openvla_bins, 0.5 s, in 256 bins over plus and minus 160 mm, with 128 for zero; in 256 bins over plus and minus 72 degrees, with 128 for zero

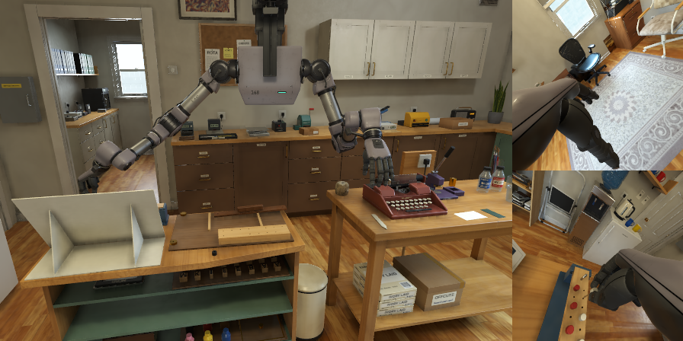R -697 110 1293, 0 95 30, -98 -5 17, 3, tips 15 37 125, 21 58 126, 5 53 125, -12 43 55, -28 40 50. L 404 25 1088, 1 95 30, 2 -30 95, 96, tips 15 12 123, 26 -105 124, 5 -106 125, -16 -106 122, -40 -102 103. Base. Camera 1478, -1 -95 -30

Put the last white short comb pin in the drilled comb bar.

128 130 130 128 128 128 0 128 128 128 128 128 128 128 128 128 128 128 128 128 128 128 128 128 128 128 128 128 255 128 128 128 128 128 128 128 128 128 128 128 128 128 128 128 128 128 128
